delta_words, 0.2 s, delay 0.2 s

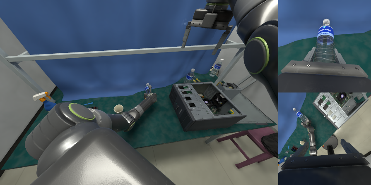R 248 147 406, 0 100 0, 80 0 -60, 110. L 97 684 647, -2 61 79, 100 0 2, 59. Camera 708, 0 71 70, 100 0 0

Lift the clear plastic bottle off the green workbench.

R right 4 down 16 away 14 tipaway 2 cw 12 tipleft 7 L up 8 tipaway 0 close 5
